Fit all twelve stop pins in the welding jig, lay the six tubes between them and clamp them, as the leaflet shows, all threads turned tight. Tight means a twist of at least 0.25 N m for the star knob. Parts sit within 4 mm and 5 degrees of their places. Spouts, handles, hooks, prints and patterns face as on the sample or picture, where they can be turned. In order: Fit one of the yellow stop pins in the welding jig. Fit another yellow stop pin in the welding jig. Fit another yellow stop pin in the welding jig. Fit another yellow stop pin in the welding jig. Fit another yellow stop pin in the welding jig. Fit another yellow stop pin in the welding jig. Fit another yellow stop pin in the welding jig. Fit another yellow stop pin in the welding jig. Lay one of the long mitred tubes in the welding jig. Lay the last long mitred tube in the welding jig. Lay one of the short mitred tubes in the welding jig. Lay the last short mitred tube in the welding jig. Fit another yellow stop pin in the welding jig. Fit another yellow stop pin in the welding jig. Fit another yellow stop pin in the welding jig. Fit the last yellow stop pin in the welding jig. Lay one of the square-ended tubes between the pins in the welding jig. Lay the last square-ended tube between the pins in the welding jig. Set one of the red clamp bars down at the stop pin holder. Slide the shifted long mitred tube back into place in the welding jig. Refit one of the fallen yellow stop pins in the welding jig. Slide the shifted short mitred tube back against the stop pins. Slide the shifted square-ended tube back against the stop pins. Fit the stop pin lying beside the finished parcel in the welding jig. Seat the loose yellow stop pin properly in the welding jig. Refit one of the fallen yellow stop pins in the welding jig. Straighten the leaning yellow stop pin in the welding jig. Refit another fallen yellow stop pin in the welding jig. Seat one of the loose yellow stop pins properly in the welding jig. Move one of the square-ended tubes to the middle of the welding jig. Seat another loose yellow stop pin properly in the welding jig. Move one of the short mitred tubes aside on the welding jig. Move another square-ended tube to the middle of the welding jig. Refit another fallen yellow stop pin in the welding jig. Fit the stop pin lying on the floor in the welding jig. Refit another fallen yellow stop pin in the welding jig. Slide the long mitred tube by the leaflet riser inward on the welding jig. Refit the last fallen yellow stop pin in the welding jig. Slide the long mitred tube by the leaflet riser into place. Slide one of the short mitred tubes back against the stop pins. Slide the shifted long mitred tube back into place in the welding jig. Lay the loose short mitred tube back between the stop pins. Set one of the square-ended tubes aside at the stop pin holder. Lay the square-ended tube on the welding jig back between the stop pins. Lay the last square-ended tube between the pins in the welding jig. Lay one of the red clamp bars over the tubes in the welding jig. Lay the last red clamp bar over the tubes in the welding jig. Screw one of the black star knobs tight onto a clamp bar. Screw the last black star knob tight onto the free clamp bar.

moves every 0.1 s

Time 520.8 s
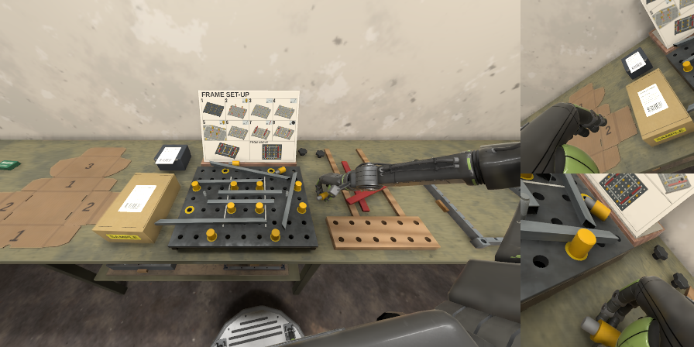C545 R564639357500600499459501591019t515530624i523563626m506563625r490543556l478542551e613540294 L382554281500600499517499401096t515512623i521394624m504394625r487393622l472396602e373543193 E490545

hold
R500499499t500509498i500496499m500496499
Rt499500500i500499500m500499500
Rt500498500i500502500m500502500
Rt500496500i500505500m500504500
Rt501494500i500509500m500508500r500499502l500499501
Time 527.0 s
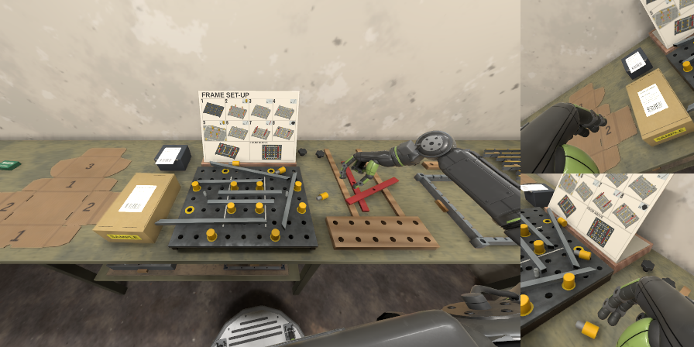C545 R576609350461590479453501588035t515522625i524571626m506572625r490540566l478539560e626575267 L382554281500600499517499401096t515512623i521394624m504394625r487393622l472396602e373543193 E490545

R490540517498501518500
R490540517498501518500
R490539516498501517500
R489537514499501516500
R490531508499501511500
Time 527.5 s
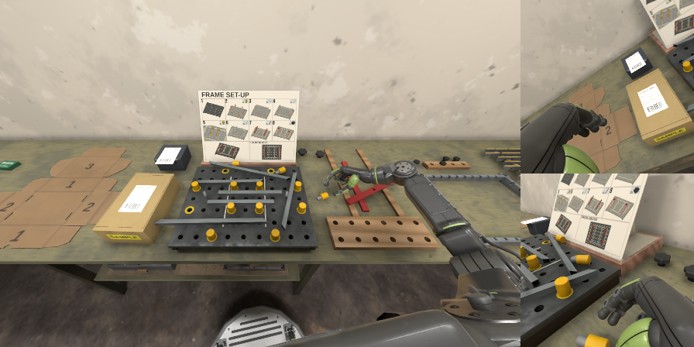C545 R569630358435572477456489589035t515522625i524571626m506572625r490540566l478539560e613596274 L382554281500600499517499401096t515512623i521394624m504394625r487393622l472396602e373543193 E490545

R493523503
R495518500500500501500
R496515498
R498511498
R500508499
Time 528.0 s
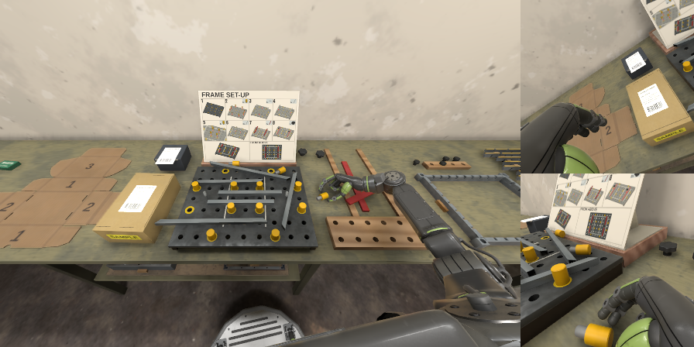C545 R567638358433570477457488589035t515522625i524571626m506572625r490540566l478539560e609602275 L382554281500600499517499401096t515512623i521394624m504394625r487393622l472396602e373543193 E490545

hold
hold
hold
Rt500512500i500488500m500488500
hold
Rt500504500i500498500m500497500
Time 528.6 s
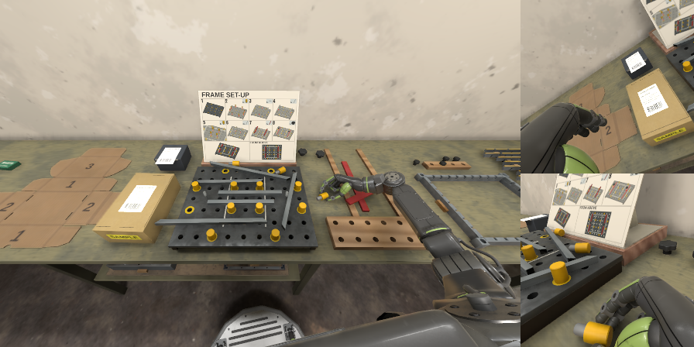C545 R567639358433570477457488589020t515528625i524564626m507564626r490540566l478539560e608602275 L382554281500600499517499401096t515512623i521394624m504394625r487393622l472396602e373543193 E490545

Rt501507497i499497498m499499498r500500499l501500499
Rt501513495i499494497m499496497r500500497l501500497
hold
R500498500t501511497r500500497
R500495500r500500497l501501497
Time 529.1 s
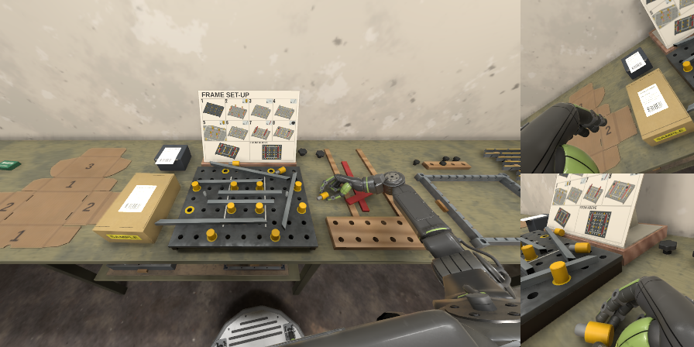C545 R567639358433571477457488589019t515530624i524564625m506565625r490540563l479539557e608602275 L382554281500600499517499401096t515512623i521394624m504394625r487393622l472396602e373543193 E490545

R500491500t502510498
R500490500r500500497
R500492500r500501497l500500498
R501495500t502511497l500500498
Rt502513496i499493498m500494498r500501497l500500498
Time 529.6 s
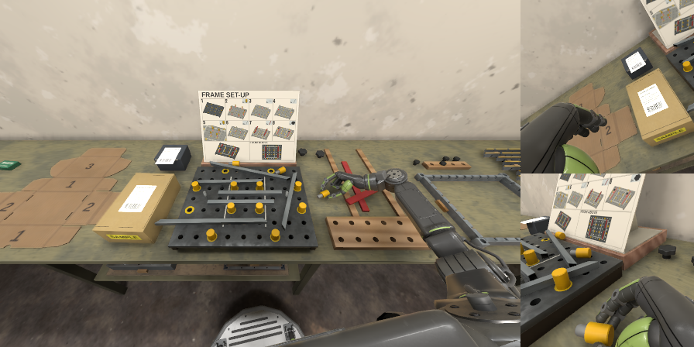C545 R567636358433571477457488589019t515530624i524564625m506565625r490541559l479540553e609601275 L382554281500600499517499401096t515512623i521394624m504394625r487393622l472396602e373543193 E490545

Rt502515496i498492498l500501498
Rt502516495i498491497r500501498
R500495499m500493497
R500488499r500501499l500501499
R499479499
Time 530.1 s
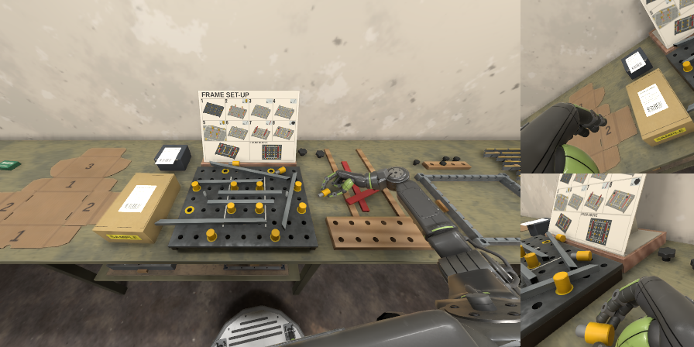C545 R567634358433571477457488589018t514531624i523564625m506564624r490542556l478541551e610600274 L382554281500600499517499401096t515512623i521394624m504394625r487393622l472396602e373543193 E490545

R499471499
R497466499501499499500
R493464499501498498500e510485502
R487464498501497497500e509484505
R481464497502495495500
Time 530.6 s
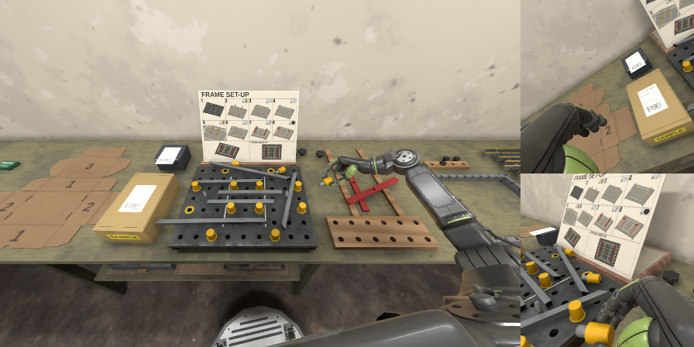C545 R563615357437573475453489588018t514531624i523564625m506564624r490542556l478542551e615593275 L382554281500600499517499401096t515512623i521394624m504394625r487393622l472396602e373543193 E490545

R473468495504493493500
R464473494506491491500
R458480493507489489500
R455487492507488489500
R454493492508488489500
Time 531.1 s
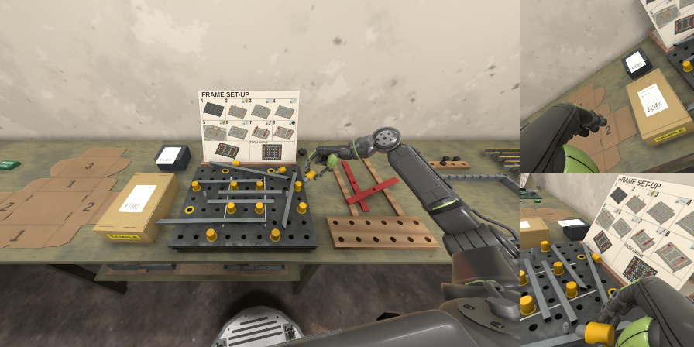C545 R545605355454585474437490577018t514531624i523564625m506564624r490542556l478542551e612589284 L382554281500600499517499401096t515512623i521394624m504394625r487393622l472396602e373543193 E490545

R453496491509488489500
R454497491510489489500
R454498491510488490500
R455498491510488491500
R455498491511488491500
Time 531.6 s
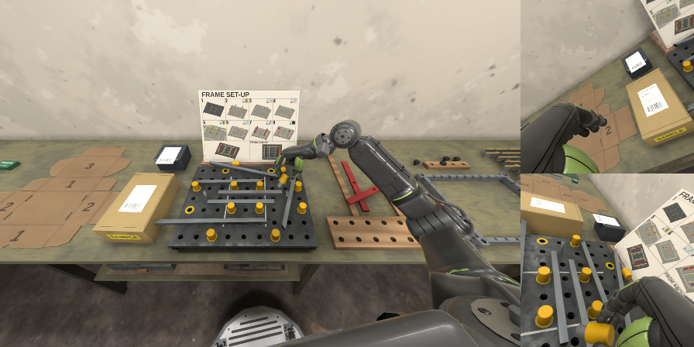C545 R521605350477596482420492560018t514531624i523564625m506564624r490542556l478542551e600591296 L382554281500600499517499401096t515512623i521394624m504394625r487393622l472396602e373543193 E490545

R454498490512488491500
R455498490512489492500
R456498490511489493500
R456498490512488493500
R456498489513488494500
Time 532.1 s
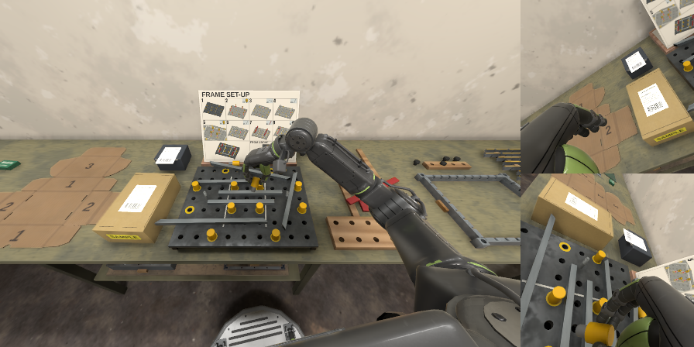C545 R495605346496600503407495537018t514531624i523564625m506564624r490542556l478542551e583590308 L382554281500600499517499401096t515512623i521394624m504394625r487393622l472396602e374543193 E490545

R456498489513488495500
R456498489513488495500
R457499489514488495500
R457499489514488496500
R457499490514489497500
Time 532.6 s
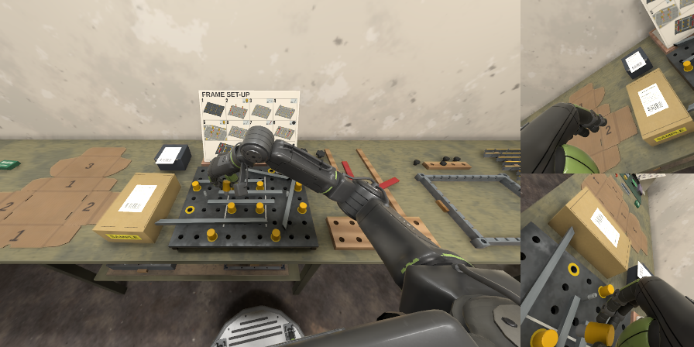C545 R471605342502596527401498515018t514531624i523564625m506564624r490542556l478542551e564589314 L383554281500600499517499401096t515512623i521394624m504394625r487393622l472396602e374543193 E490545

R457499489514488498500
R458499489514488498500
R458500489514488499500
R457501489515488500500
R461507490514489500500
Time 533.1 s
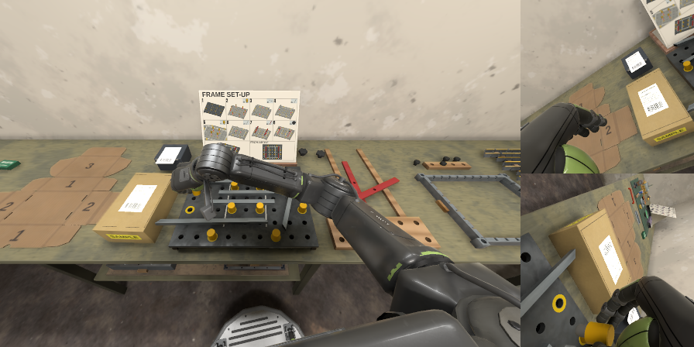C545 R448605338496585552400500492018t515531624i523564625m506564624r490542556l478542551e546587316 L383554281500600499517499401096t515512623i521394624m504394625r487393622l472396602e374543193 E490545

R468515491512490500500
R477523494508493501500
R487527496504496501500
R496525498502498501500
R499520498
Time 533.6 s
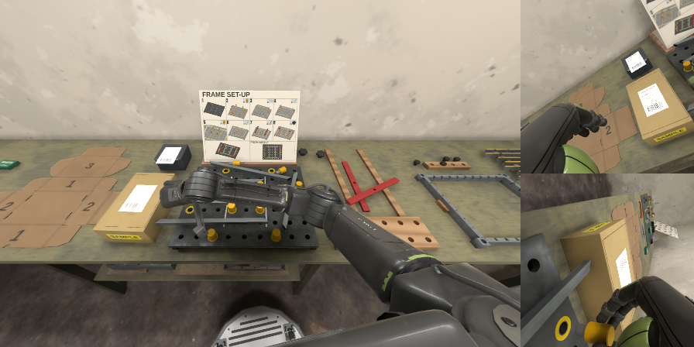C545 R438617336491580560401501483018t515531624i523564625m506564624r490542556l478542551e540592312 L383554281500600499517499401096t515512623i521394624m504394625r487393622l472396602e374543194 E490545

R501513499
R501505499
hold
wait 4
R502497499
hold
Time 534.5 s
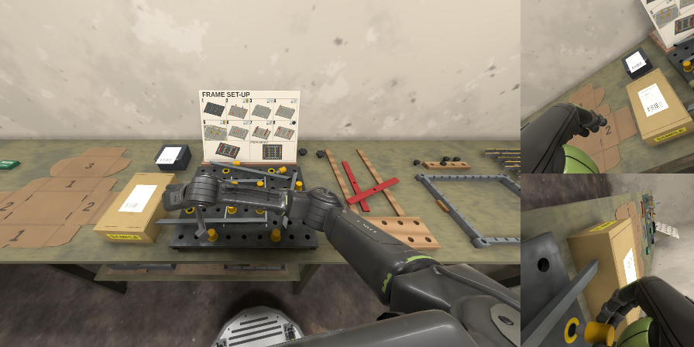C545 R438620336491580560401501483018t515531624i523564625m506564624r490542556l478542551e541594311 L383554281500600499517499401096t515512623i521394624m504394625r487393622l472396602e374543194 E490545

hold
hold
R501502499t503516495m500494499r499501500
R502505499501500500500
R502506499
R501505499
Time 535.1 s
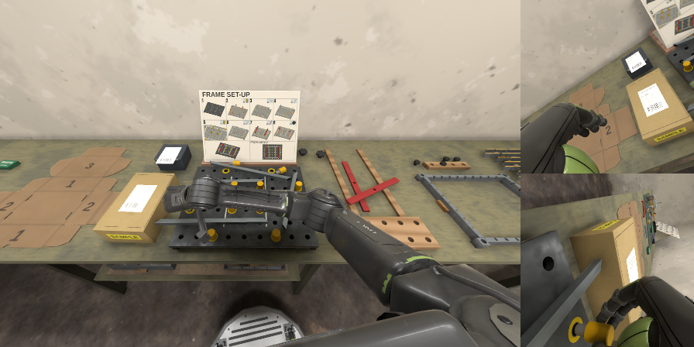C545 R439622336491579560401501483018t515531624i523564625m506564625r490543556l478542551e541594311 L383554281500600499517499401096t515512623i521394624m504394625r487393622l472396602e374543194 E490545

R501504499
R501503499
hold
hold
R502501499
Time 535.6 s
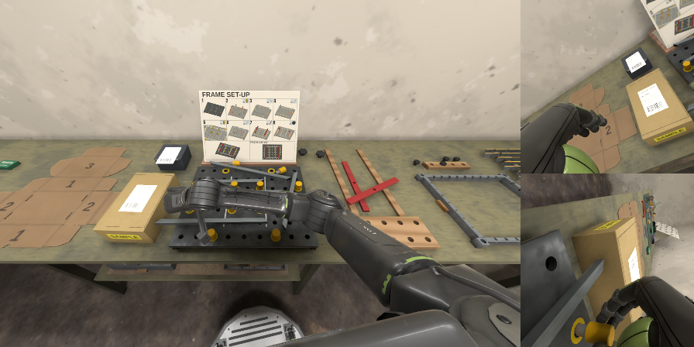C545 R438623336490579561401501483018t514531624i523564625m506564625r490543556l478542551e541595310 L383554281500600499517499401096t515512623i521394624m504394625r487393622l472396602e374543194 E490545

R502500499
R501498500
R501497500
Ri499491498m500493497
R501497499500500500500
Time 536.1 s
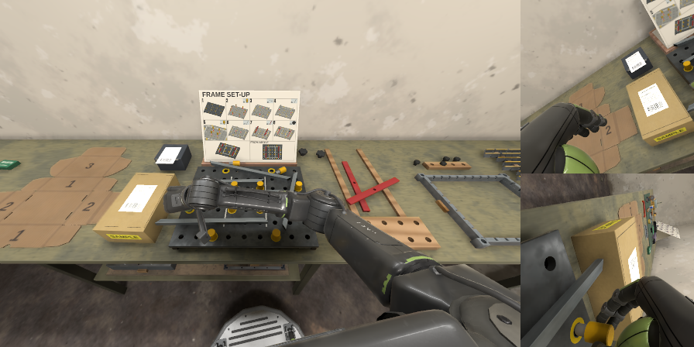C545 R438623336491579560401501483018t515531624i523564625m506564625r490543556l478542551e541595310 L383554281500600499517499401096t515512623i521394624m504394625r487393622l472396602e374543193 E490545

hold
hold
R502499498
R502500498501500500500
R502502499
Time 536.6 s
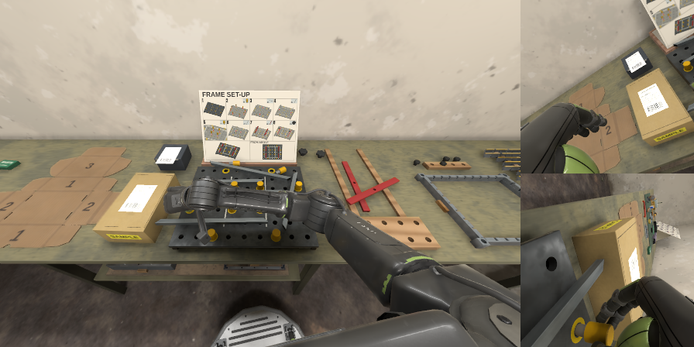C545 R439623336491579561401502483018t516531624i524564626m507564625r490543556l478542551e541595310 L383554281500600499517499401096t515512623i521394624m504394625r487393622l472396602e374543194 E490545

R501502499
R501501499
hold
hold
R501501499
R501504499
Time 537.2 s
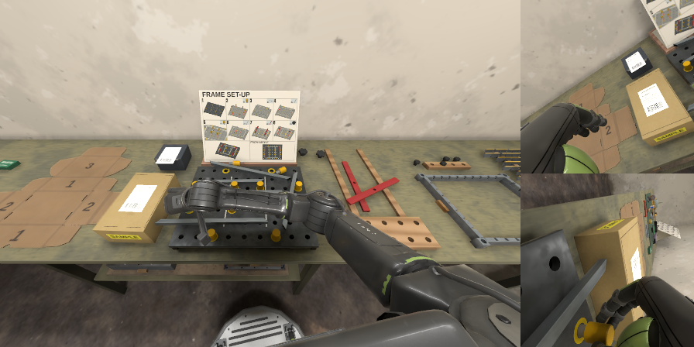C545 R439624336491579561401502483018t516531624i524564626m507564625r490543556l478542551e541595310 L383554281500600499517499401096t515512623i521394624m504394625r487393622l472396602e374543194 E490545

R502506499
R502506499t501516495
hold
hold
hold
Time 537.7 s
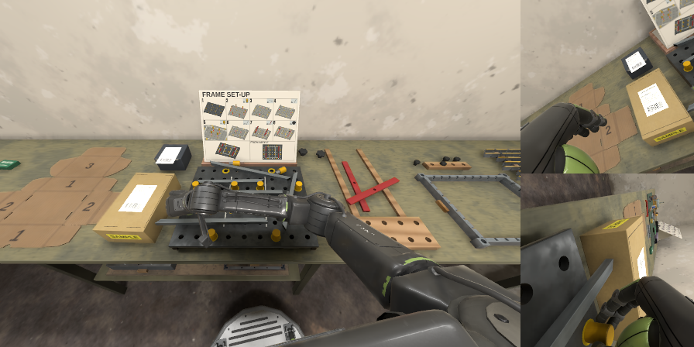C545 R439627336491579561401502483018t515531624i524564626m507564625r490543556l478542551e541597309 L383554281500600499517499401096t515512623i521394624m504394625r487393622l472396602e374543193 E490545

R501499499t500508498i499495499m500497499
Rt501500500i500499500m500499500
Rt500498500i500502500m500502500
Rt500496500i500504500m500504500
Rt500495500i500506500m500506500r500499502l500499501
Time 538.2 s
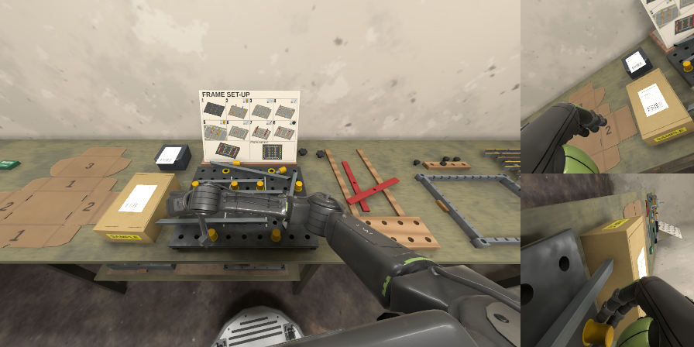C545 R439627336491579561401502483025t515527624i524567626m507567625r490543556l478542551e541597309 L383554281500600499517499401096t515512623i521394624m504394625r487393622l472396602e374543194 E490545

Rt500495500r500498504l501498505
Rt500497500m500502500r500499503l500499504
Rr500499506l501498504
R501494500l500499504
R501486500i500499499r500499505l501499504
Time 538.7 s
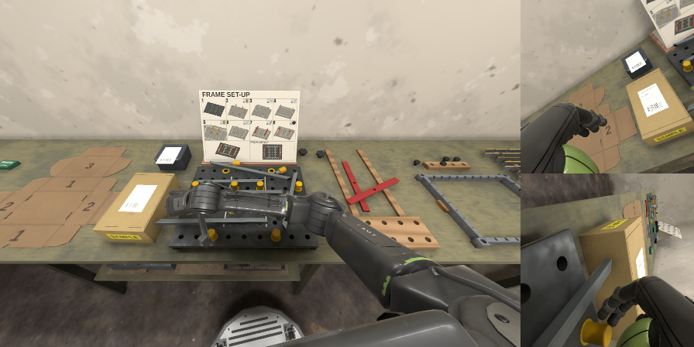C545 R439626336491579561401502483032t515523624i524571626m507570625r490541563l478539556e541596309 L383554281500600499517499401096t515512623i521394624m504394625r487393622l472396602e374543194 E490545

R503475500r500500502
R505463502499501500500r500500502l501500502e499481511
R513463507495505500500e503479512
R523471514490509500500l500500501
R531483519486511501500
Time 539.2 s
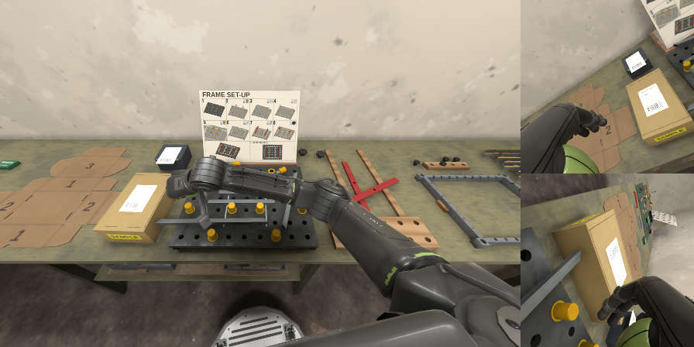C545 R446610340496584553400500492032t515523624i524570625m507570625r490541566l479539560e543589314 L383554281500600499517499401096t515512623i521394624m504394625r487393622l472396602e374543194 E490545

R534492520485511501500
R535497521485512501500
R535498521486512502500
R534499520486512503500
R535498520486512504500
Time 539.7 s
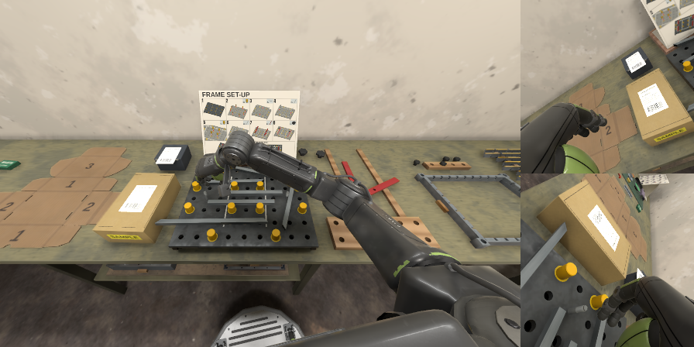C545 R462610349501595532401497512032t515523624i524570625m507570625r490541566l478539560e555588315 L383554281500600499517499401096t515512623i521394624m504394625r487393622l472396602e374543193 E490545

R535498521486512504500
R536499521486512505500
R536499521487512505500
R535499521487511506500
R535499520487512507500
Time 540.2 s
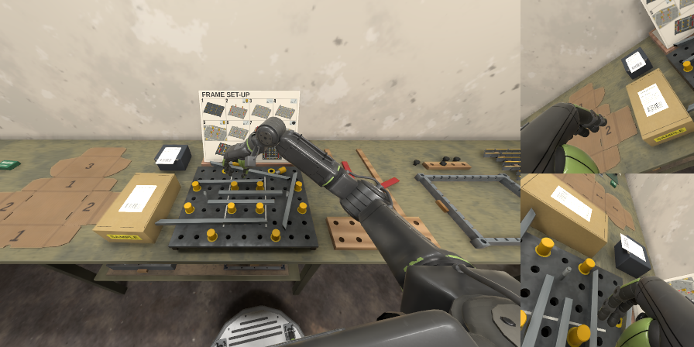C545 R482610361494600504407493536032t515523624i524570625m507570625r490541566l478539560e566589314 L383554281500600499517499401096t515512623i521394624m504394625r487393622l472396602e374543193 E490545

R536499520488512507500
R536499520488512508500
R537499520488511508500
R537500520489511509500
R536499520490512509500
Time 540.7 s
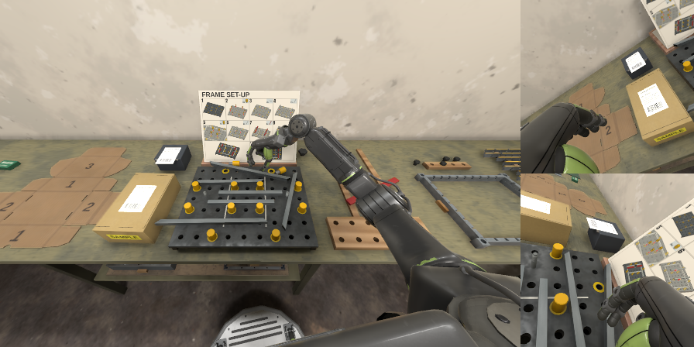C545 R498610370480597487417490555032t515523624i524570625m507570625r490541566l478539560e576590311 L382554281500600499517499401096t515512623i521394624m504394625r487393622l472396602e374543193 E490545

R537500520490512510500
R536500519490512511500
R536501519490512511500
R537501519491512511500
R535508517492511511500
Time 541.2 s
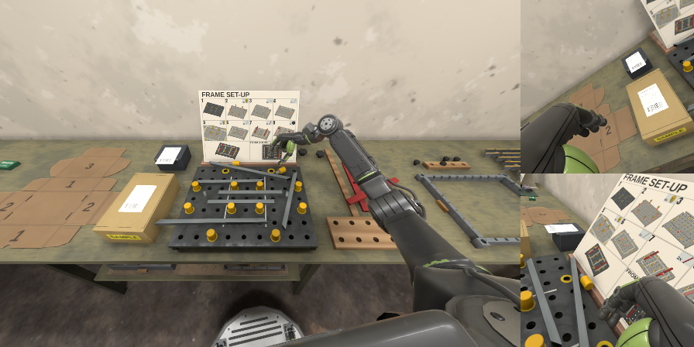C545 R518610381455586476436487576032t515523624i524570625m507570625r490541566l478539560e582591308 L382554281500600499517499401096t515512623i521394624m504394625r487393622l472396602e374543193 E490545

R531518515494510510500
R523524511496507507500
R512523506498504504500
R504515501
R501506499500500500500
